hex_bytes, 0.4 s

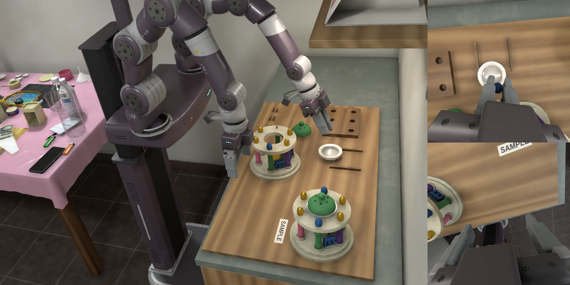R -34 761 943, -1 100 1, -43 0 -90, 94. L 253 811 1128, 34 91 -24, -58 0 -81, 17. Base. Camera 944, -8 58 81, 99 14 0

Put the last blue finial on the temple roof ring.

8047FE80180080080000049E99342A7A77FA8E8E2A800800800
